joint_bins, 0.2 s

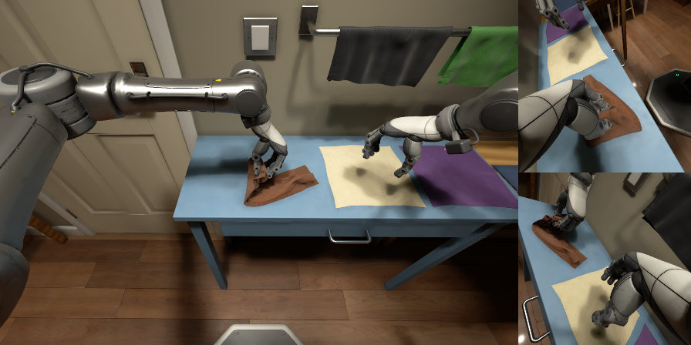R joints 34 88 -27 119 -91 57 -172, 504 -304 952, 1 0 -100, 84 54 0, 64, tips 12 11 134, 25 91 135, 6 92 136, -11 91 131. L joints 83 38 -74 109 96 -73 5, 529 -4 890, -19 37 -91, -8 92 39, 3, tips 18 -45 133, 27 -64 135, 6 -64 136, -11 -59 132. Torso joints 633. Base. Head 0 48. Camera 134 -2 1330, 67 0 -75, 0 -100 0

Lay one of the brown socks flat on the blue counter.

128 128 128 128 128 128 128 158 128 128 128 128 128 128 128 128 128 128 128 128 133 121 122 125 122 122 146 0 128 128 128 128 128 128 128 128 128 128 128 128 128 128 128 128 128 128
